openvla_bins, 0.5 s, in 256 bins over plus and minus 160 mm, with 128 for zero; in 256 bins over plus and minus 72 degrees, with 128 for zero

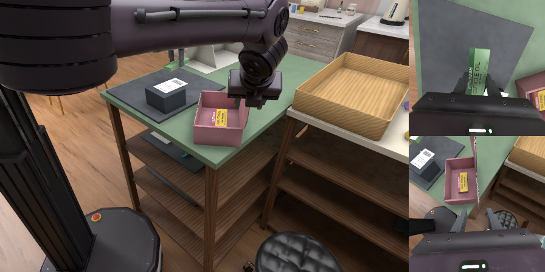R 112 -82 643, 5 30 95, 100 6 -7, 45. L -118 -313 1082, -2 79 61, 84 34 -42, 39. Base. Camera 544, 1 -79 -61

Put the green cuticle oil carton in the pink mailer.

127 128 128 128 128 128 103 187 188 54 128 111 115 79 128 128 128
